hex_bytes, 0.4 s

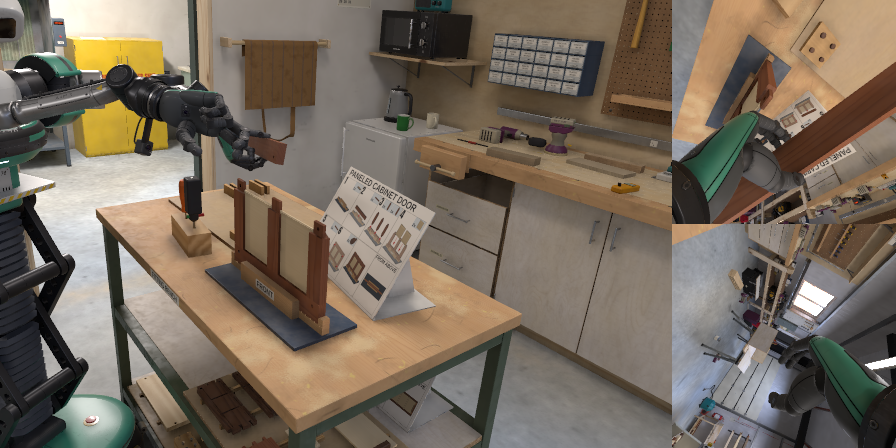R -172 209 821, 41 25 -88, 90 2 43, 46, tips 15 16 124, 24 77 125, 6 77 125, -10 40 66, -21 39 60. L -170 352 1384, 91 19 36, 16 -98 12, 42, tips 19 -8 126, 24 -66 126, 4 -65 124, -10 -40 66, -21 -39 59. Base. Camera 700, 2 37 93, 100 -6 0

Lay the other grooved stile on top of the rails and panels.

94C8DD6757DFB0AA0F84E80080080080080080080080080080080080080080080065D70B6BF6B6573A58B62800800800800800800800800800800800800800800800800800800
